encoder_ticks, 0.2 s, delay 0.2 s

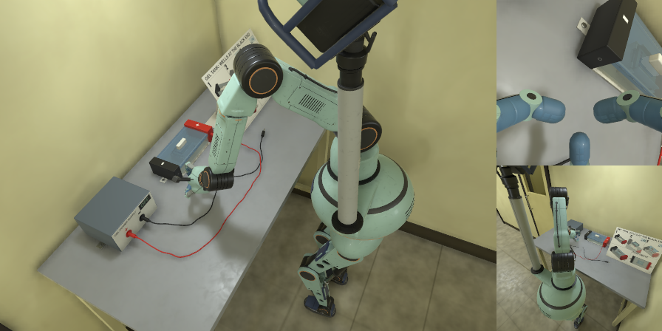R joints -44 37 120 82 -45 37, 466 235 83, 70 -25 -67, -3 -95 32, 27, tips 0 -21 133, 19 11 133, -18 11 133. Torso joints 310. Base. Camera -191 844 1078, 38 -56 -74, -88 -47 -9
1546,2473,3409,2980,1531,2474,27,0,-21,133,19,11,133,-18,11,133,310,0,0,2048

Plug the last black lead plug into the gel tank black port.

1661,2415,3487,3051,1576,2466,27,0,-21,132,19,11,133,-18,11,133,310,0,0,2048
